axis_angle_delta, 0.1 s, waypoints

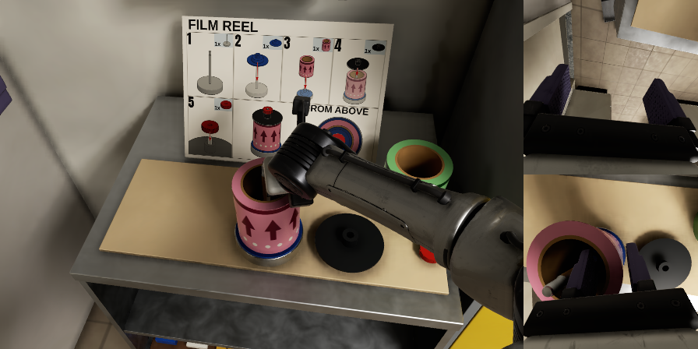R 606 -264 1063, 51 15 -85, 28 -96 -1, 39. L 536 172 1257, 0 0 -100, 0 -100 0, 94. Base. Camera 148 -312 1607, 64 14 -75, 15 -99 -5

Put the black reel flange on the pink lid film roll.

right position: -2.0 -3.3 3.9; gripper: 7.1
left position: 0.0 0.0 0.0
base: 0.0 0.0 0.0
